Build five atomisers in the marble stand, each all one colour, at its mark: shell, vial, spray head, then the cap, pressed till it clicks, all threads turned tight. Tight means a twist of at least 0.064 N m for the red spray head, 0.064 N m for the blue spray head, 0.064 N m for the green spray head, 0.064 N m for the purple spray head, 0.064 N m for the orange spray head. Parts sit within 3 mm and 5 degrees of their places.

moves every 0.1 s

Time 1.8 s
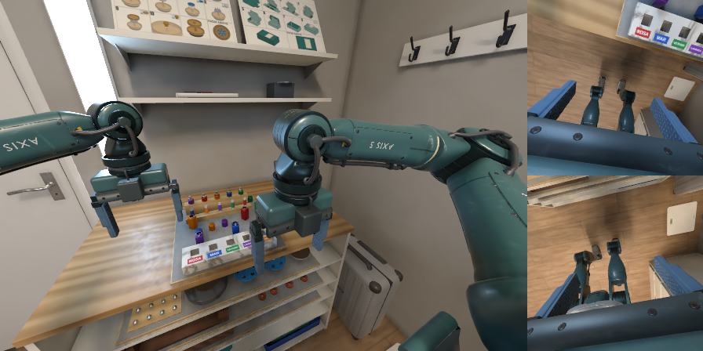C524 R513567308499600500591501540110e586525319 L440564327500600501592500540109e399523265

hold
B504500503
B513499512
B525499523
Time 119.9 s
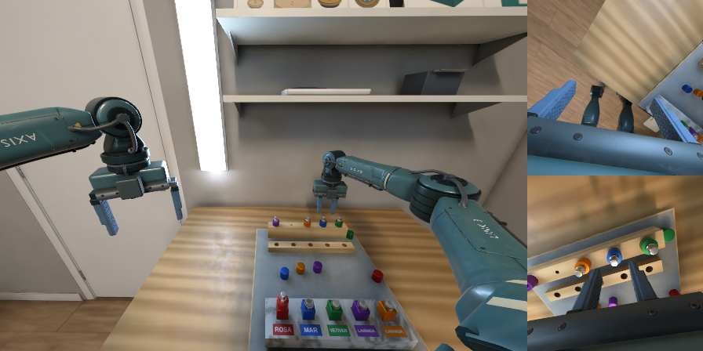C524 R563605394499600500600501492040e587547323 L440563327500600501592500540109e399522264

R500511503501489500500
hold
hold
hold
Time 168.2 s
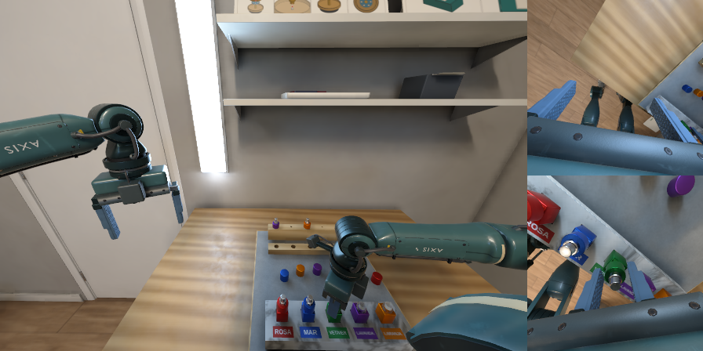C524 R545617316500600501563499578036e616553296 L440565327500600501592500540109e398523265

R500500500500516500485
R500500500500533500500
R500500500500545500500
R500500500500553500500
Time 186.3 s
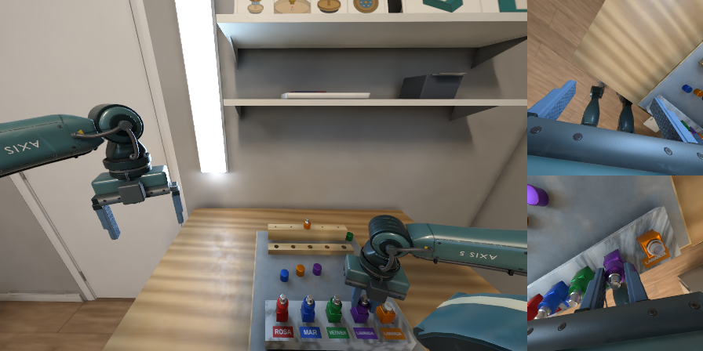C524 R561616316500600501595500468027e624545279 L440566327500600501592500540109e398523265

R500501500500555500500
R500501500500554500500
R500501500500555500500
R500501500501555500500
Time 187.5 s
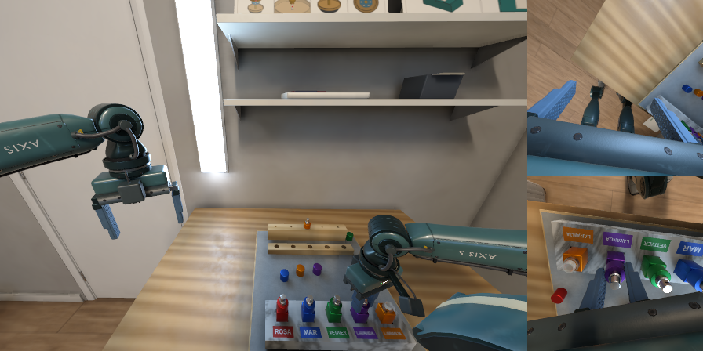C524 R561616316500600501402501478027e624545279 L440565327500600501592500540109e398523265

R500501500500554500500
R500501500500554500500
R500501500500555500500e501503500
R500501500500554500500
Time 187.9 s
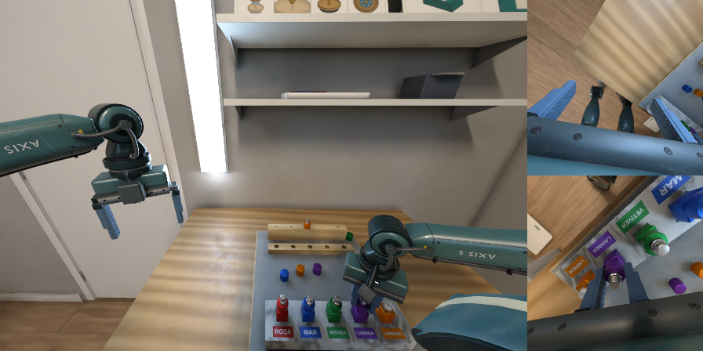C524 R561616316500600501418500557027e624545279 L440565327500600501592500540109e398523265

R500501500500555500500
R500501500500554500500
R500501500500554500500
R500501500500551500500
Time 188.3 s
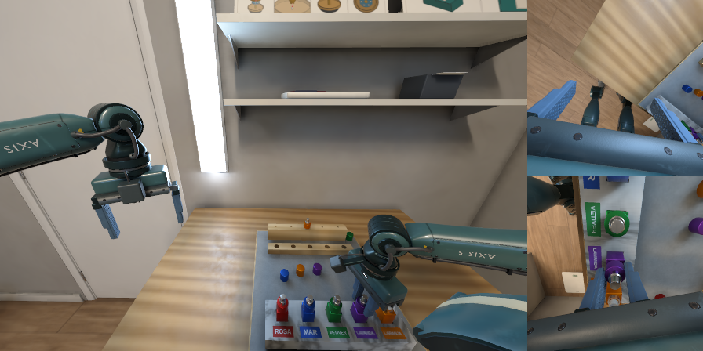C524 R561616316501600500487500599027e624545279 L440565327500600501592500540109e398523265

R500501500500532500500
hold
hold
R500501500500500500500
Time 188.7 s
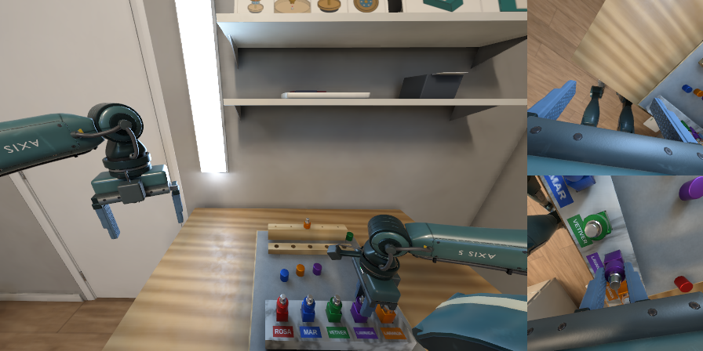C524 R561616316501600500515500599027e624545279 L440565327500600501592500540109e398523265

R500501500500498500510
R500501500500484500509
R500501500500469500500
R500500500500456500500e501503500
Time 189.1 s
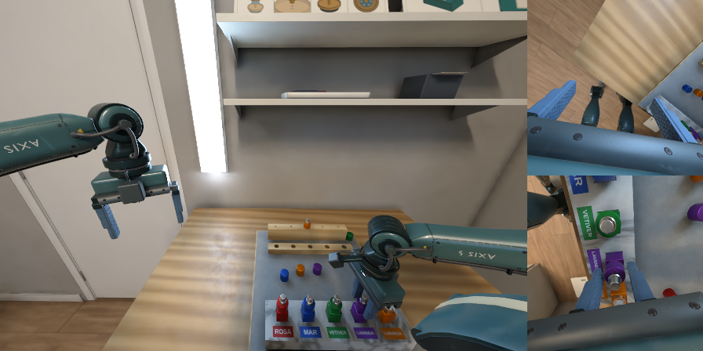C524 R561616316501600500491500600036e624545279 L440565327500600501592500540109e398523265

R500499500500448500500
R500499500500444500500
R500500500500443500500
R499500500500443500500
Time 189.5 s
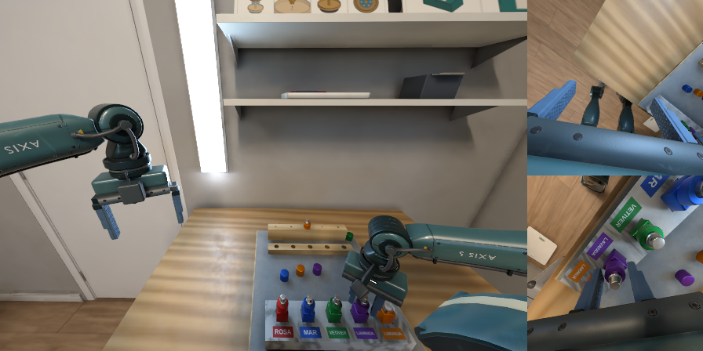C524 R561616316500600501414500551036e624546279 L440565327500600501592500540109e398523265

R500500500500444500500
R500500500500444500500
R500500500500444500500
R500500500500444500500e500502500
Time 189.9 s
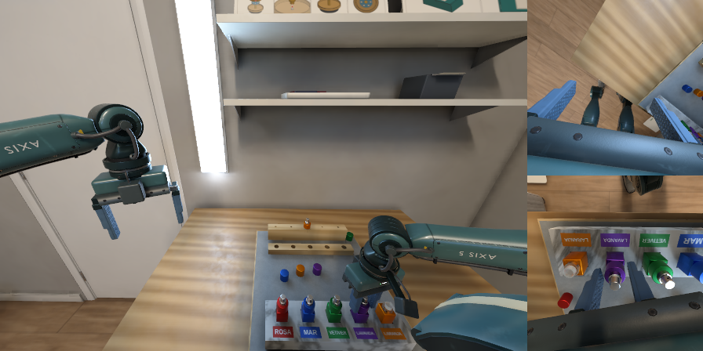C524 R561617316500600501405500468036e624545279 L440565327500600501592500540109e398523265

R500500500500444500500
R500500500500444500500
R500500499500443500500
R500500500500444500500
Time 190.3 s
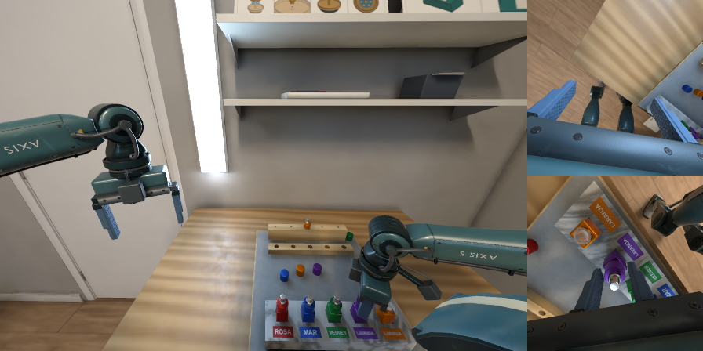C524 R561616316500600501463501407036e624545279 L440565327500600501592500540109e398523265

R500500500500444499500
R500500500500444499500
R500500500500444500500e501502499
R501500500500444500500
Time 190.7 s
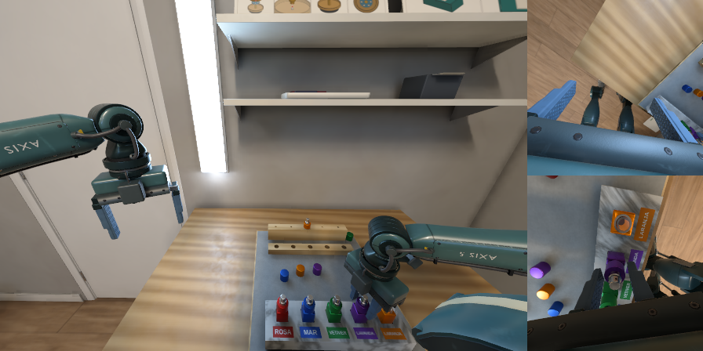C524 R561616316500600501536501407036e624545279 L440565327500600501592500540109e398523265

R501500500500444500500
R500501500499444500500
R500500500499444499500
R500500500500444499500
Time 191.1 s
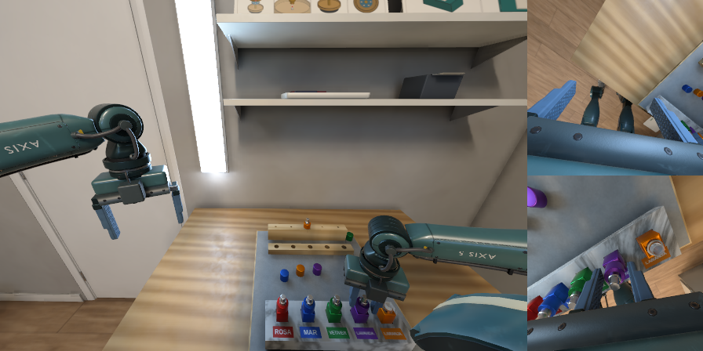C524 R561617316501600501597499477036e624545279 L440565327500600501592500540109e398523265

R500500500500443500500
R500500500500444500500e501502499
R500500500500448500500
R500500500500467500500
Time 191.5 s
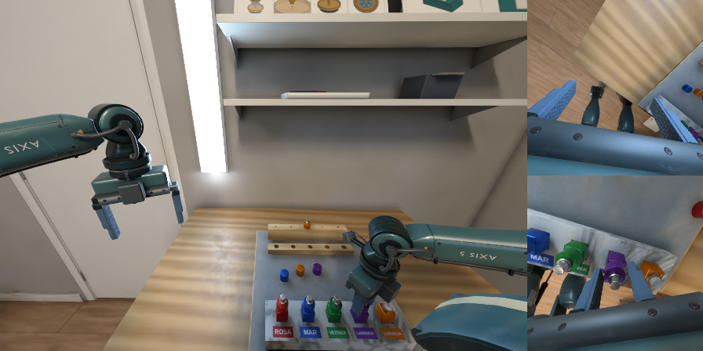C524 R561617316500600501585499553036e624545279 L440565327500600501592500540109e398523265

R500500500500489500500
hold
hold
R500500500500516500485
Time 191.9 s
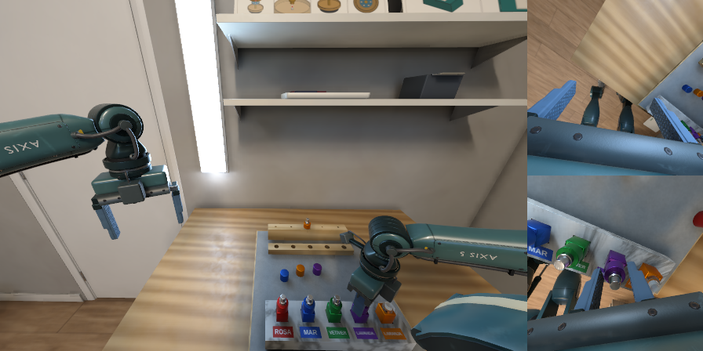C524 R561617316500600501584499554036e624545279 L440565327500600501592500540109e398523265

R500500500500533500500
R500500500500545500500
R500500500500552500500
R500500500500555500500
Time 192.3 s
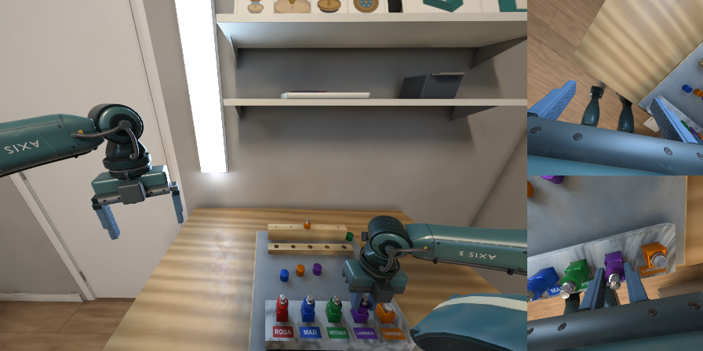C524 R561617316501600501599499485027e624545279 L440565327500600501592500540109e398523265

R500500500500557500500
R500500500500557501500
R500500500501556501500e501503498
R500500500500556500500
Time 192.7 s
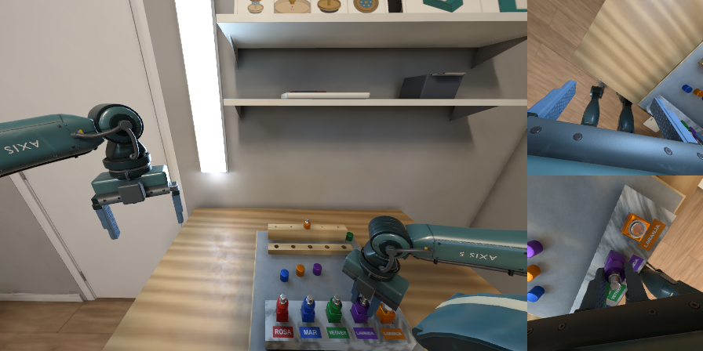C524 R561617316500600501553501415027e624545279 L440565327500600501592500540109e398523265

R500500501500556500500
R500501501500557500500
R500500500501557500500
R500500500501557500500
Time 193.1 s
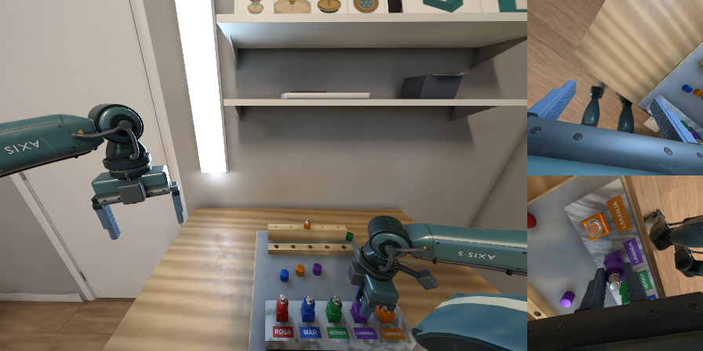C524 R561617316500600501470501405027e624545279 L440566327500600501592500540109e398523265

R500500501501556500500
R500500501500556500500
R500500501500556500500e501503500
R500500500501556500500
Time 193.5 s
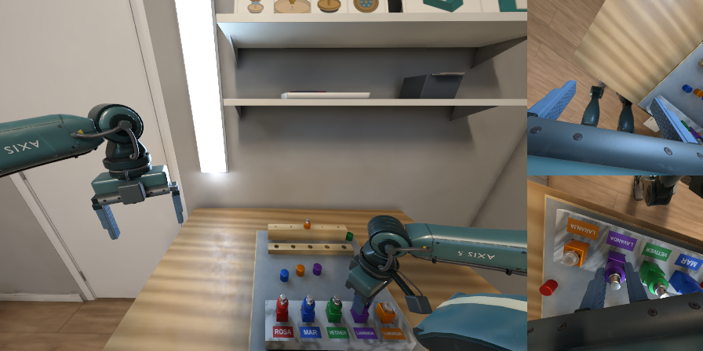C524 R561617316500600500408500461027e624545279 L440565327500600501592500540109e398523265

R500500500501557500500
R500500500500556500500
R501500500500556500500
R501500500500556500500
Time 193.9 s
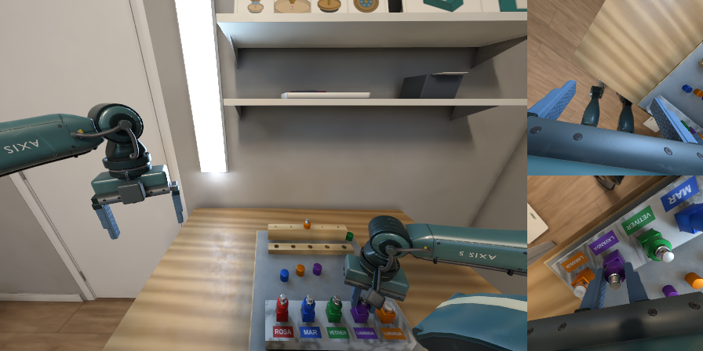C524 R561617316500600501406500535027e624545279 L440565327500600501592500540109e398523265

R501500500500556500500
R500500500500556499500e501504501
R500500500500557499500
R500500500500556500500
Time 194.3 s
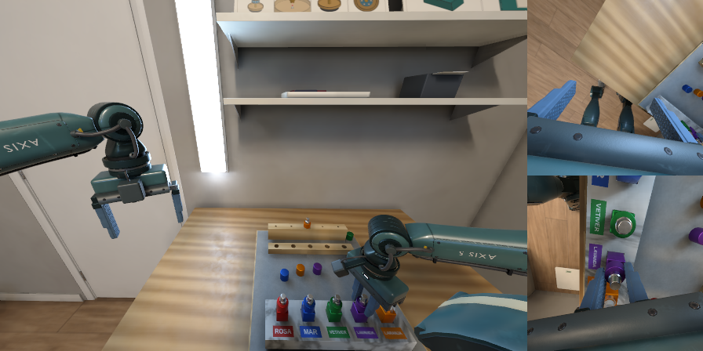C524 R561616316500600501476499597027e624545279 L440565327500600501592500540109e399523264

R501500500500553500500
R501500500500533500500
R500500500
hold
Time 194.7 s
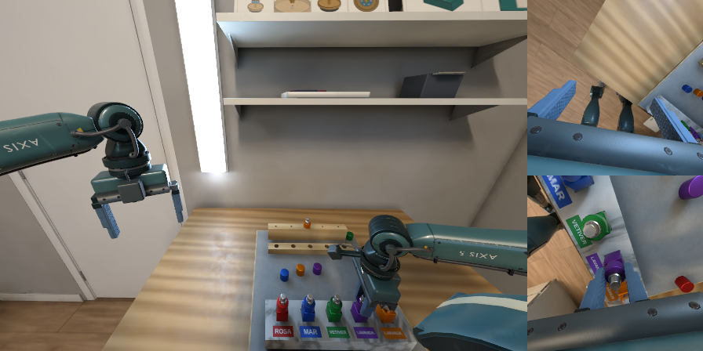C524 R561616316500600501516499599027e624545279 L440565327500600501592500540109e399523265

hold
R500500500500484500510
R500500500500468500509
R500500500500456499500
